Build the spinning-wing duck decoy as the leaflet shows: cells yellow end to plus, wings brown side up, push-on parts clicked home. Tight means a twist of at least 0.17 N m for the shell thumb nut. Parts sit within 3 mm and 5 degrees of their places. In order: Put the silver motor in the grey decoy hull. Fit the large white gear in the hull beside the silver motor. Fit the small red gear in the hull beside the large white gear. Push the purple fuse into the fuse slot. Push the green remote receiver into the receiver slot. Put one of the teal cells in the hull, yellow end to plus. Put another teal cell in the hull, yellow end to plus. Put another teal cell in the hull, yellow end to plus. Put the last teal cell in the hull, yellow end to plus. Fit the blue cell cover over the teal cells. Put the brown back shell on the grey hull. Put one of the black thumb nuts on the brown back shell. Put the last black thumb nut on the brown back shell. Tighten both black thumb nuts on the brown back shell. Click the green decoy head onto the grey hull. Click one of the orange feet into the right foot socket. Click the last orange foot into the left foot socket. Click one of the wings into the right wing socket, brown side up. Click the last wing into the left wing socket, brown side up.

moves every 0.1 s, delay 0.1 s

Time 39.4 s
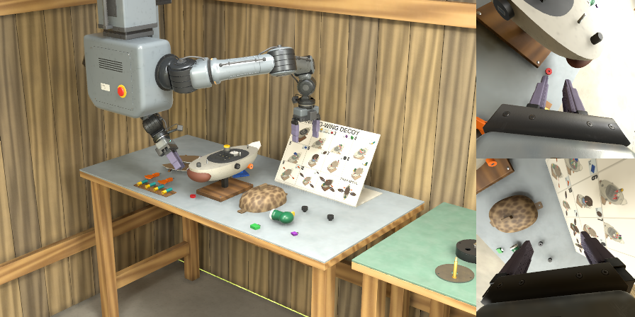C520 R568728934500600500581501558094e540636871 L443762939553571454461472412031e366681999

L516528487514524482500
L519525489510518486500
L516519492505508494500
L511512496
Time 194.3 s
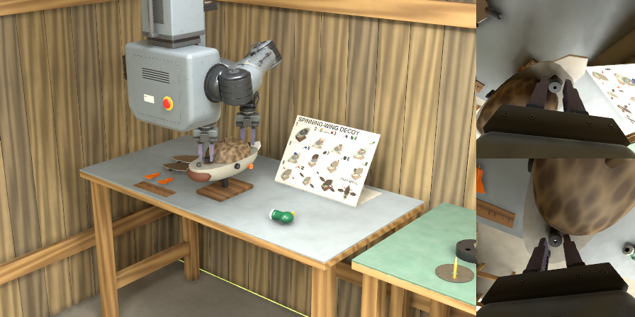C520 R469747928500600500599500488025e528638907 L511747976500600500599500490032e445647986

hold
R499500500500502500500 L500500500500502500500
R499500500500512500500 L501500500500512500500
R499500500500522500500 L501500500500522500500
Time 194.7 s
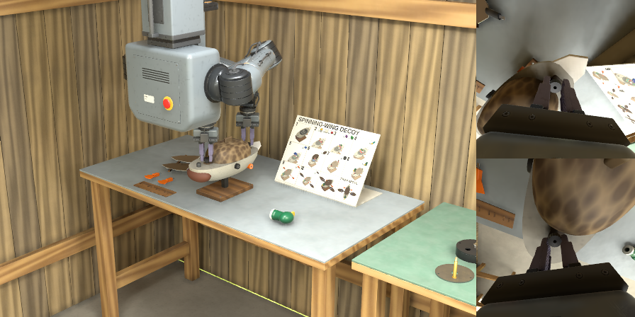C520 R469747928500600500599500487024e528638907 L511747976500600500599500488024e445647986

R498500501500526500500 L501500500500527500500
R499500501500528500500 L501500499500528500500
R499500501500528500500 L501500499500528500500
R499500500500528500500 L501500499500528500500e504489498
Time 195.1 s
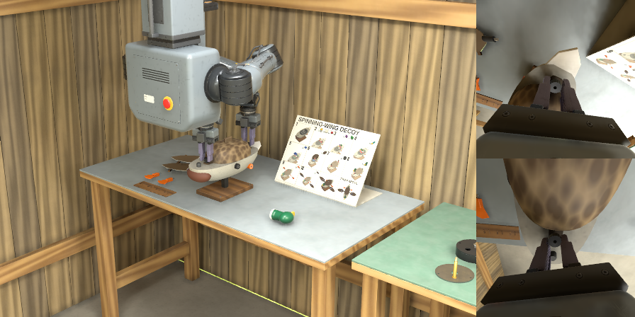C520 R469747928500600500585500448023e529643906 L511747976500600500586500449024e446645985

R499500500500528500500 L501500499500528500500
R499500501500528500500 L501500499500528500500
R500500501500528500500 L501500499500528500500
R500500501500529500500 L501500499500529500500
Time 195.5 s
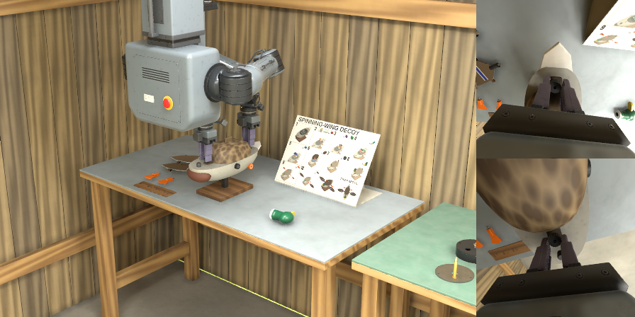C520 R468747928500600500558500418024e531647906 L512747975500600500558500419024e448641984

R500500501500529500500 L501500499500529500500
R501500501500527500500e501505500 L500500499500527500500
R501500500500517500500 L500500499500517500500
hold
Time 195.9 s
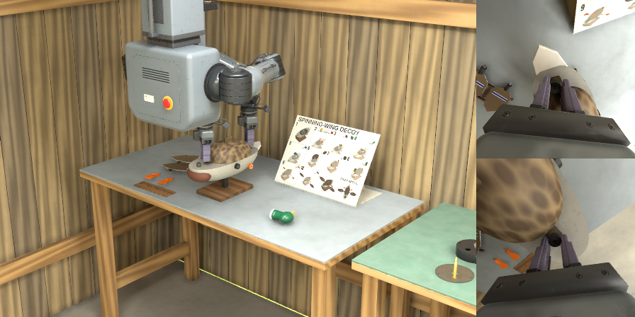C520 R468747929499600500522500402024e532649906 L512747975500600500523500403024e449639983

hold
R500500499499501500510 L500500500500501500510
R500500499499500500508 L500500500500501500508
hold
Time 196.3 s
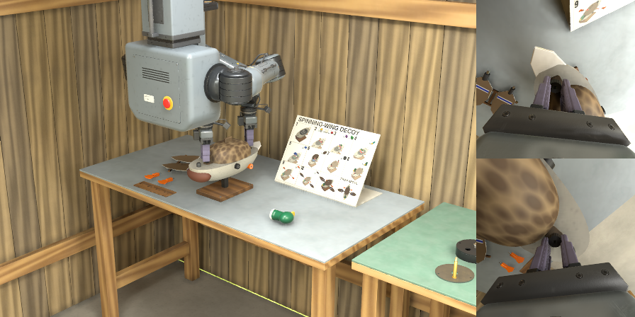C520 R468747929499600500520500402023e532649906 L512747975500600500521500402024e449638983

hold
hold
hold
hold
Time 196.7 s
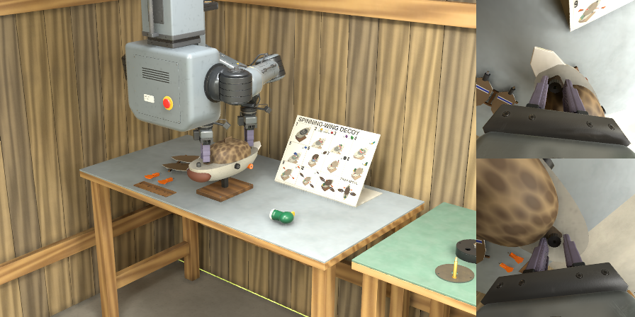C520 R468747929499600499520500402031e531649906 L512747975500600500520500402032e449638983

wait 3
R501500499500491500500
R501500499500474500500
R500500499500463500500
R500500498501460500500
